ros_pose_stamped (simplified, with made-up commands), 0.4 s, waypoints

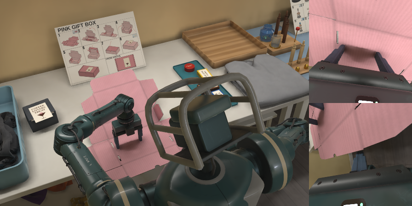R 352 -80 750, 44 53 -73, 4 -82 -57, 0. L 526 62 795, 1 0 -100, 2 -100 0, 90. Base. Camera -465 311 1823, 73 -27 -63, -38 -92 -4
right_pose: {position: {x: 0.3515, y: -0.0801, z: 0.7499}, orientation: {x: -0.927, y: 0.050, z: -0.221, w: 0.298}}
right_gripper: {position: 0.0000}
left_pose: {position: {x: 0.5262, y: 0.0625, z: 0.7948}, orientation: {x: 1.000, y: 0.012, z: 0.003, w: 0.000}}
left_gripper: {position: 0.0899}
base: {forward: 0.0000, left: 0.0000, turn_left: 0.000}

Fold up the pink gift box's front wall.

right_pose: {position: {x: 0.3656, y: -0.0745, z: 0.7443}, orientation: {x: -0.926, y: 0.051, z: -0.226, w: 0.299}}
right_gripper: {position: 0.0004}
left_pose: {position: {x: 0.5241, y: 0.0631, z: 0.7803}, orientation: {x: 1.000, y: 0.012, z: 0.000, w: -0.001}}
left_gripper: {position: 0.0900}
base: {forward: -0.0005, left: 0.0005, turn_left: 0.000}
